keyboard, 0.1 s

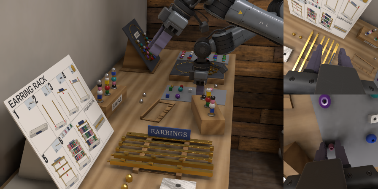R 242 638 1608, 0 100 0, 22 0 98, 23. L 41 328 1214, -57 82 -3, -5 0 100, 40. Base. Camera 655, 0 36 93, 100 -1 0

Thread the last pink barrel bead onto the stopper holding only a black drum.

R> x14
